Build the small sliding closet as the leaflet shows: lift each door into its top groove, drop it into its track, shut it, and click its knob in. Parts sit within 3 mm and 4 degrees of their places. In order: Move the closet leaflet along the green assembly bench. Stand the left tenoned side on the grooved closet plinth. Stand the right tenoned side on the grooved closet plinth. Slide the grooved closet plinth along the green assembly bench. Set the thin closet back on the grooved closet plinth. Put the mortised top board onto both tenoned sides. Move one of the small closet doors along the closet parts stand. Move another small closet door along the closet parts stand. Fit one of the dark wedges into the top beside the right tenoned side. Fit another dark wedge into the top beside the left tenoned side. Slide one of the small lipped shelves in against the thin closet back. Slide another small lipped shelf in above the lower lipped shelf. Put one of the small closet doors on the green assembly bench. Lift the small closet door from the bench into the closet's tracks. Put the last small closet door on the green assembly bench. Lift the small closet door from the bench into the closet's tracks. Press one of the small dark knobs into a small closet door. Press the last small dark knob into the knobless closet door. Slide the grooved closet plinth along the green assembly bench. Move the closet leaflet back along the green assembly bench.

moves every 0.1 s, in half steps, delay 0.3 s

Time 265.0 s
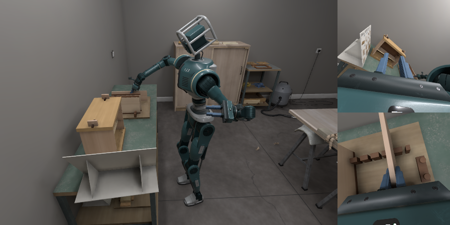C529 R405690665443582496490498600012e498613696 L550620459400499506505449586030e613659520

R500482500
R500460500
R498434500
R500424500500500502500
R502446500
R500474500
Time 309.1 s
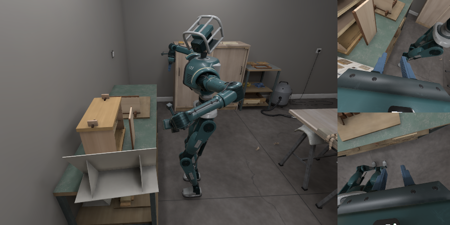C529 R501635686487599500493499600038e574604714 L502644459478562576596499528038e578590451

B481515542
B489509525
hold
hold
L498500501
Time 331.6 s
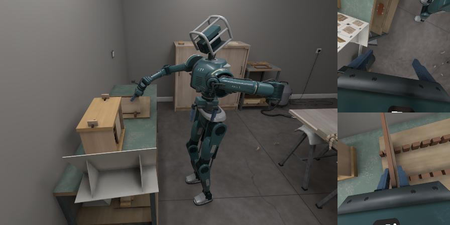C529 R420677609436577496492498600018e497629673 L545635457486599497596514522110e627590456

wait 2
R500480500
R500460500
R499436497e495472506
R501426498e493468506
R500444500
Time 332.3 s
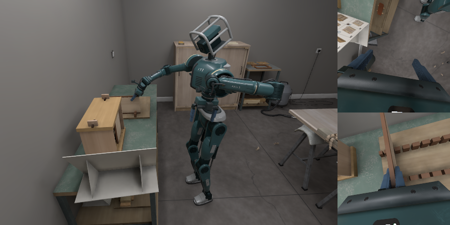C529 R420676609437577496492498600010e496629674 L545635457486599497596514522110e627590456

R500476500
R500492500
R500496500
hold
hold
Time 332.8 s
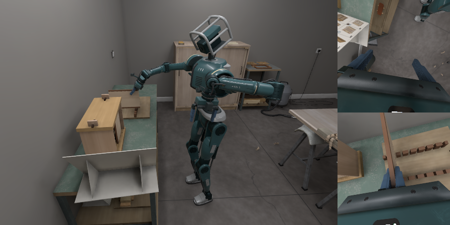C529 R420662609437577496492498600010e495623674 L545635457486599497596514522110e627591456

R500498500499500502500
hold
R503496495
R511482472493508492500
R523466447483516483500
R526458435481520480500
R526460435481520480500
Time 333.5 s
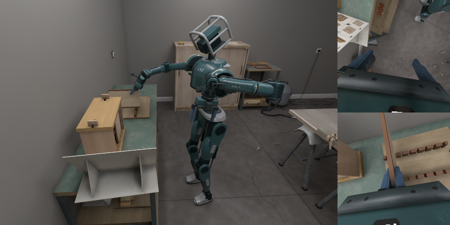C529 R420662609437577496492498600010e495623674 L545635457486599497596514522110e627590456

R526460435479518479500
R527464438479518479500e474486452
R527470438481520480500
R525474437481522480500
R524480439482520478500
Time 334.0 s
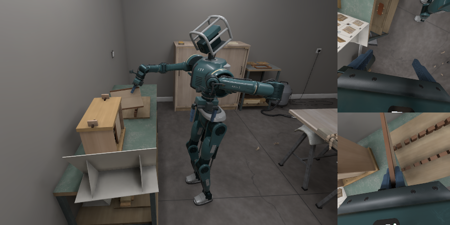C529 R427652592452587492511515598010e487622662 L545635457486599496596514522110e627590456

R522484439482520478500
R521492441482520481500
R522496444482522481500
R522500444482522478500
R519502445482522478500
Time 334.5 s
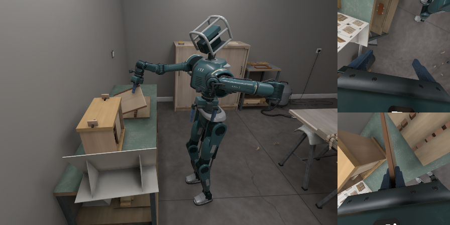C529 R434646575470594484535527590010e481620648 L545635457486599496596514522110e627591456

R519506445483522479500
R519504445483522479500e498508466
R519504445483520479500e499506469
R517504444481520480500
R516506443481522480500
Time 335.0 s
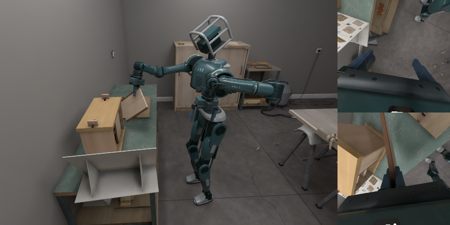C529 R440646560485595473559531574010e480623636 L545635457486599496596514522110e627591456

R511508443482522478500
R507512443482520478500
R502516444481520480500
R498520442481520480500
R497522441479520479500
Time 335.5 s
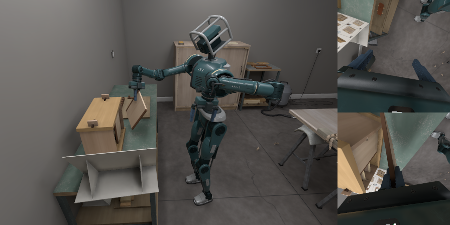C529 R444648544498591459579527555010e481627627 L545635457486599496596514522110e627590456

R492526441479520479500
R487528443479520479500
R485530442479520479500
R483530441479520479500
R485530442481518480500
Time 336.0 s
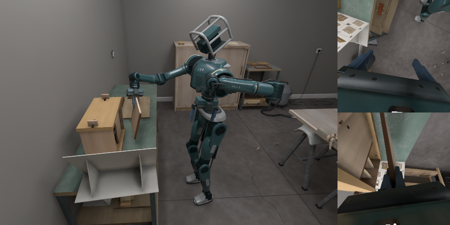C529 R443655526507580440593516532010e484633614 L545635457486599496596514522110e627590456

R486526449483516483500
R490516469487512490500
R495504487
R497498496
R498496499498500499500
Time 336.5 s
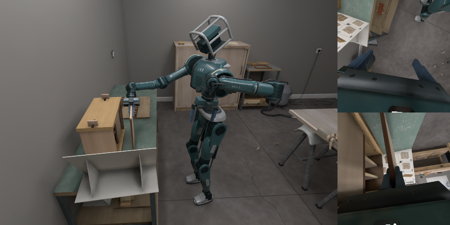C529 R439663512509567427599502515010e488635604 L545635457486599496596514522110e627590456

hold
hold
hold
R502498501498500499500
R500502500
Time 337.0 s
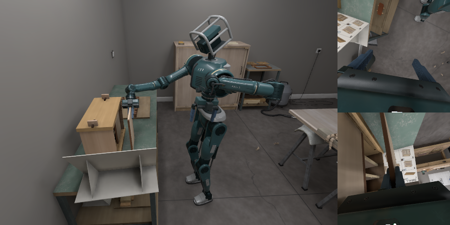C529 R438664510509565425599501513010e488635602 L545635457486599497596514522110e627590456

R500516500
R502528501
R502526501498502499500
R500516500
hold
hold
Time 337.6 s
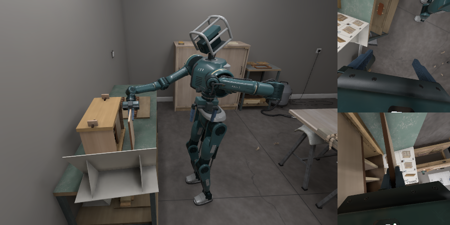C529 R439668510509565424599500512010e489636602 L545635457486599497596514522110e627590456

hold
hold
hold
R501498498
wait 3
R502498501498500499509
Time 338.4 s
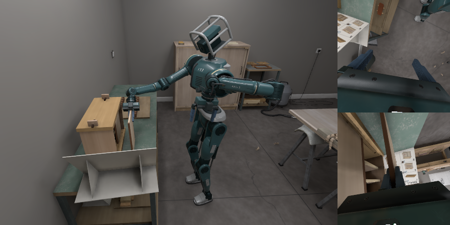C529 R439669510509564424599500512010e490637602 L545635457486599497596514522110e627590456

hold
hold
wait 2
R500500500502500501510
R500500500502500501503
hold
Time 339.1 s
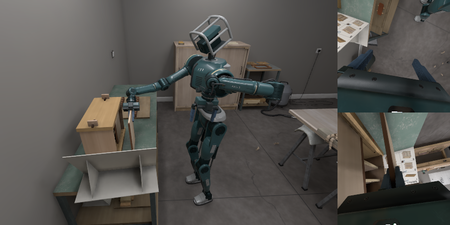C529 R439669510509564424599500512010e490637602 L545635457486599497596514522110e627590456

hold
hold
hold
R500502500500500500504
hold
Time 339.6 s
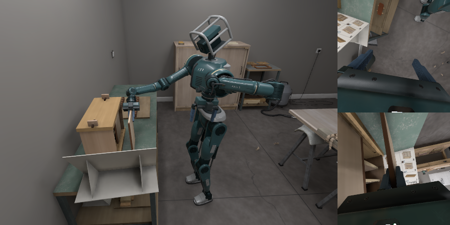C529 R439669510509565424599500512013e490637602 L545635457486599497596514522110e627590456

R500500500
hold
hold
hold
R500500500500500500521
hold
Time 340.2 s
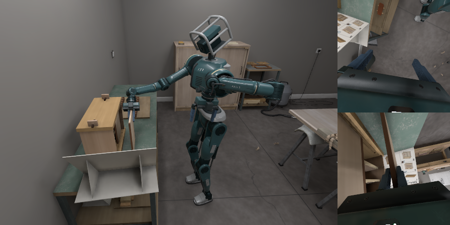C529 R439669510509564424599500512017e490637602 L545635457486599497596514522110e627590456

hold
hold
hold
hold
hold
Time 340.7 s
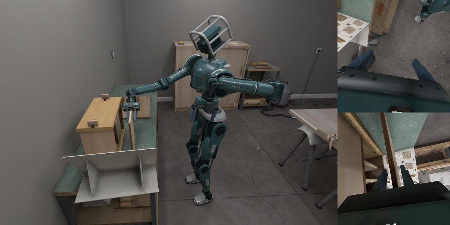C529 R439669510509564424599500512038e490637602 L545635457486599497596514522110e627590456

hold
R496484518
R495468540e486504544
R493452558
R494442570
R495432564
R494426550
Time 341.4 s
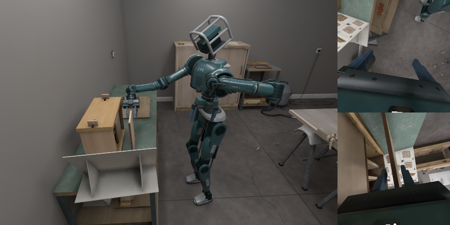C529 R438665515509565424599500512038e488638606 L545635457486599497596514522110e627590456

R496418527
R500418509
R502446501500498500500
R501476498
hold
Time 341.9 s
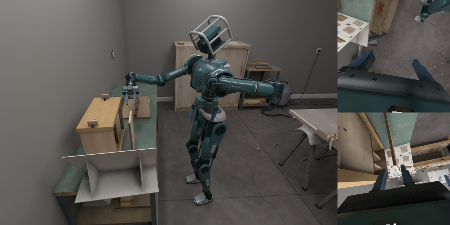C529 R437644528508565424599500511038e484635619 L545635457486599497596514522110e627590456

R498498499
hold
hold
hold
hold
hold
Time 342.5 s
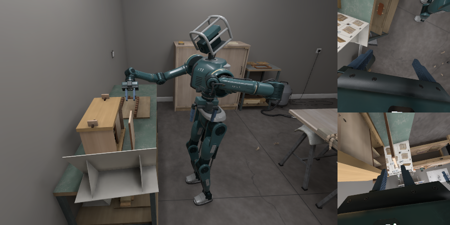C529 R437639528509565424599500512038e483631618 L545635457486599497596514522110e627590456

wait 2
B501502503
B503508512
B506517524
B508525533
R501502494 B509528538
B509527537
B508523532
B505515522
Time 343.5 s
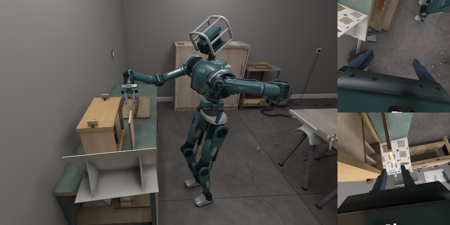C529 R439639512514564425598500518038e480631605 L552635448486599495595514528110e634590452

B502507510
hold
hold
hold
hold
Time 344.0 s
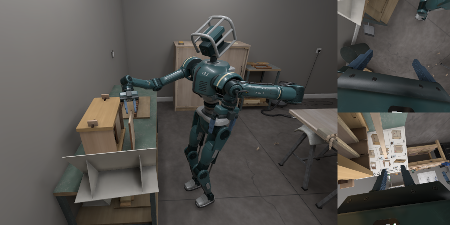C529 R446639486521565427596500528038e476631583 L564635434487599495591514538110e646590447

hold
hold
hold
R509504504508490510540 L456518508500506514500
R520508506515480520540 L411536517499510526500
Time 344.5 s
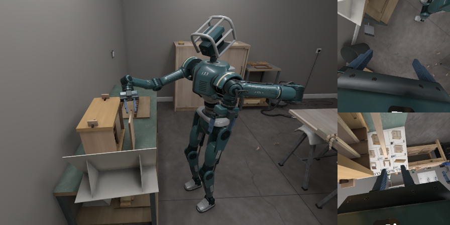C529 R446639488521565427596500528038e476631584 L564635435487599494592514538110e645590447

R523508506519476522540 L397542519500512532500
R522510508519478522540 L399540520500512532500
R522508510517478524540 L399540523497512532500
R522508510517478524540 L401540524497510532500
R520508509519476522532 L401542527497508532500
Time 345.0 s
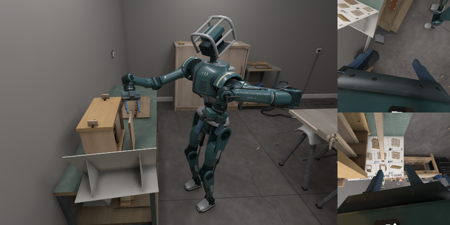C529 R450641489521575437590510542065e476628582 L546643438468595496590532531110e640593442

R519508508520476524500 L403542528496506534500
R520506506519478522500 L406542530493504534500
R522506508519478522500 L410544533493502534500
R519508511519476522500 L411546538493500534500
R515508513519478522500 L413546542491500535500
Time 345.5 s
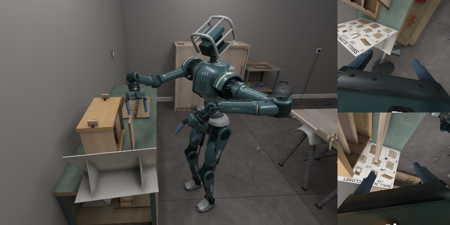C529 R455643492514589456575520563109e475623580 L519654445441581497578558522110e626600431

R514512515519478522500 L412546544491498535500
R509514516519476522500 L414544540491498535500
R505514518518476520500 L415540539491498535500
R504516522518476520500 L413540538491500535500e426590519
R500520524518474520500 L410538535490500536500e428590531
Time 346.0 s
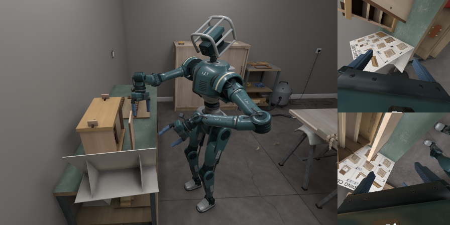C529 R460646495501597474555521581110e475620578 L494667456419557491556581517110e605615425

R495524528518474520500 L411536534490502536500e436594543
R493526532518474520500 L412536532491502535500e444592554
R490526532518474520500 L412534529491502535500e445588562
R490526532519474518500 L416532527489504534500e446578567
R489528534519474518500 L427530525490504529500
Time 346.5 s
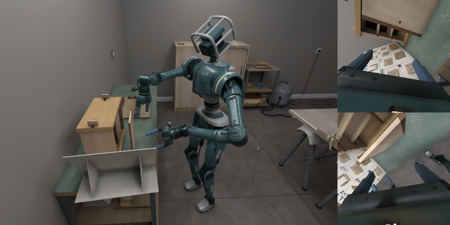C529 R460651502486598489529514595110e475619579 L470677466404526488526596508110e585640431

R489528534518474520500 L453520519495502518500
R487528533518474520500e492496522 L480510508497500508500
R488526531519474518500 L494502501
R487524533519476518500 L498502499
R488526531519476518500
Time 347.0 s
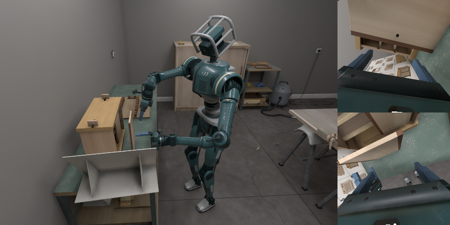C529 R457659511469595501503500600110e473619584 L452684472401501490501600500110e572658447

R490526529518476517500
R495514518510484510500
R498504506
hold
hold
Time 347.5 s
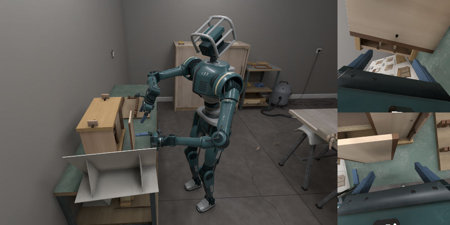C529 R454665519453588508481482596110e472619589 L452684472401501490501600500110e571659448

R495512514509490508500
R489522526516478519500
R486524531518474520500
R488524531519474518500
R488526531519474518500
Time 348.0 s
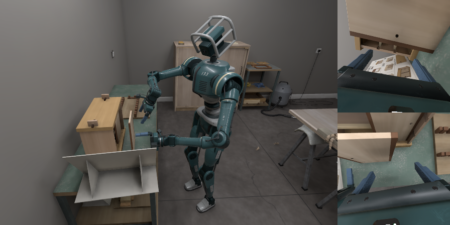C529 R453667521448585509476476594110e471619590 L452684472401501490501600500110e571659448

R487526530518474520500e496494524
R488524528518474520500
R490524529519474518500
R489524526519474518500
R490522522519476518500
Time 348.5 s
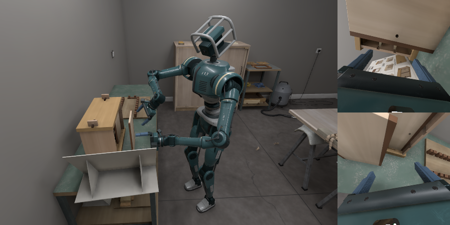C529 R449674530431572507460454579110e470619597 L452684472401501490501600500110e571659448

R491520516520478521500
R492516512521480522500
R495512504523482523500e501498481
R497508498523484523500e502498472
R497506491523486523500e505504465
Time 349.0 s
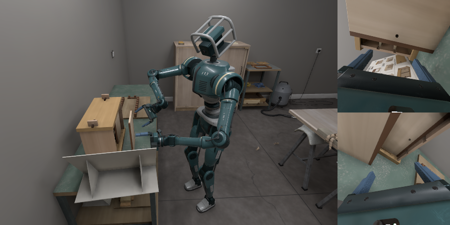C529 R447680536418557502454433559110e470619600 L452684472401501490501600500110e571659448

R499506487523488526500e507508461
R500504486523488526500e511510456
R499502484523488526500e512508455
R499502484523488526500
R500502483523488526500
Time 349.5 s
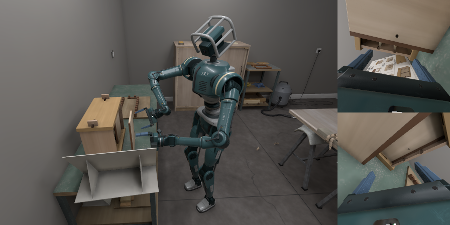C529 R446682534407536500466413535110e471620592 L452684472401501490501600500110e571659448

R501502484522488525500e513526477
R501504484522488525500e513538492
R501504484522488525500e513538495
R501502484521490522500e512532496
R501502491514494515500e507522500 L500500500
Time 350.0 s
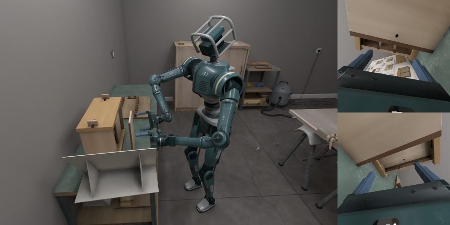C529 R446683529401513494487402512110e475624582 L452684472401501490501600500110e571659448

R499502497505496506500e504514505
R500500500502498501500
Re500508510
R500502500
hold
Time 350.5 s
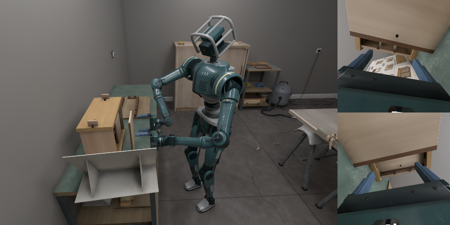C529 R446683527401500488500400498110e477631582 L452684472401501490501600500110e571659448

hold
hold
R480498494e499506509 L482500502
R462496488498502499500e499512516 L462500503
R457498492e500514517 L454500503
R461498493e501512516 L460500502
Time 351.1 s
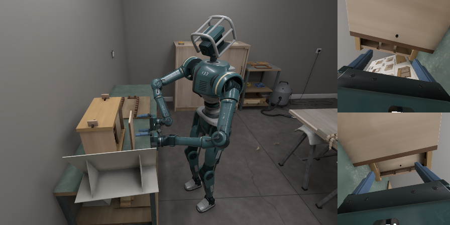C529 R446684527401500488500400498110e477632583 L452684472401501490501600500110e571659448

R475498490e503508507 L475498505
R490500490 L487500508
R498502489 L495500511
R500500490 L499500509
R502500494 L501500506
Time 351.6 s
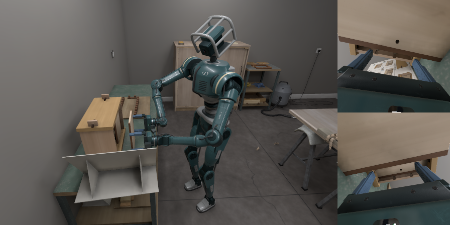C529 R436683524401500489500400499110e478635587 L442684473401501490501600500110e563659452

hold
L499500504
R501500496
hold
hold
R494494491501498498500 L491494499
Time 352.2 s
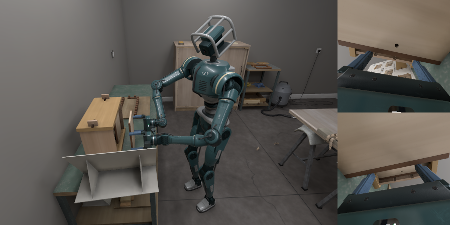C529 R436683522401500489500400499110e478636585 L441684474401501489501600500110e562660454

R482488483502498497500 L480488494499502497500
R469486474503498492500 L470486484500502493500
R464488468502498489500 L463490477501500488500
R462490464501498488500 L458490473501500488500
R461492466502498489500 L459492474501502491500
R464492475502500494500e501486481 L462492484502502494500
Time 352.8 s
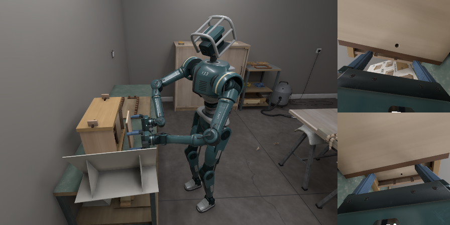C529 R431681519401505489495400498110e477634584 L436682471401505489505600500110e558657453

R469494486 L465494495
R468494493 L466494501
R472494495 L470496501
R482496495 L482496502
L491498503
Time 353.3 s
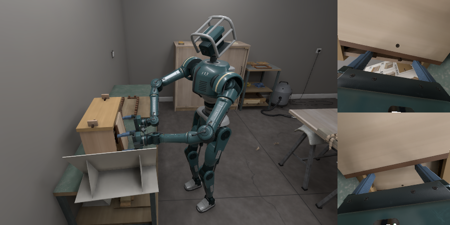C529 R421680513401511490490401497110e478632581 L427681465401511489511599502110e551654454

R499498497
hold
hold
hold
R501496498499498502500 L499496504499502502500
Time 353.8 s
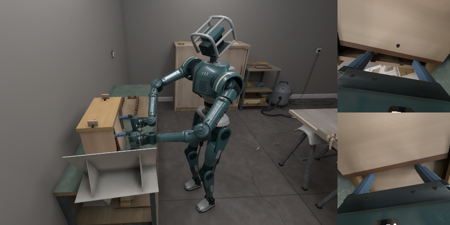C529 R417680513401511489490401497110e478632580 L422681465401511489511599501110e547653457

L498492506
R501492498499500502500 L500490507
R501486498 L499484504499500502500
R502484497 L499484504
R501484498 L498484506
R501486498 L500484507
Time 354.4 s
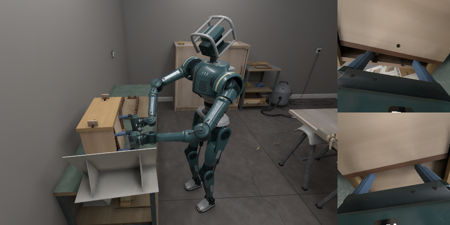C529 R417679513401510489490400498110e478631581 L422680465401511489511599501110e547653457

R501486496 L501486506
R501490496 L499490504
hold
hold
R501496498 L500496507
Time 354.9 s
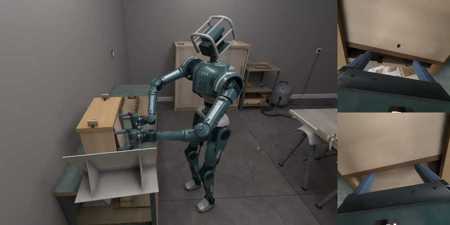C529 R417675513401510489490400498110e477629582 L422676465401510489510599501110e547651455

R501494498 L500494507499502502500
R498494496499498504500 L494492505498502506500
R493494495499498509500 L492496504499502509500
R492498497498498511500 L491498503499502509500
R493498495498500511500 L491500503499502509500
R492498497499500509500 L492498504499500509500
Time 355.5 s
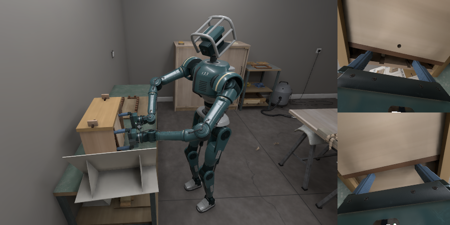C529 R416674513401507489493400499110e477630582 L421675465401507489507600500110e547653457

R495498497500498507500 L494500505499500509500
R497498498499498504500 L495498504
R499500497501500503500
L499498504
hold
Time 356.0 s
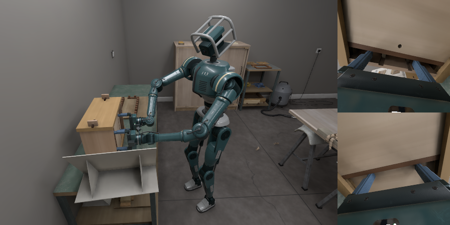C529 R414674513401500489500400500110e478631580 L419675465401500489500600499110e546654461

hold
R501496498 L499496504
R502492497 L499494504
L499494504499502502500
R501496498501500503500 L501496506501502503500
hold
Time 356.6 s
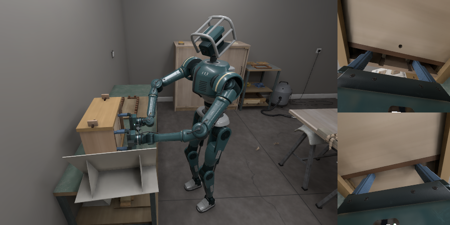C529 R414674513401499489501400500110e478632579 L419675465401500489500600499110e545654461

R502498497 L499500504
hold
hold
hold
L499498504
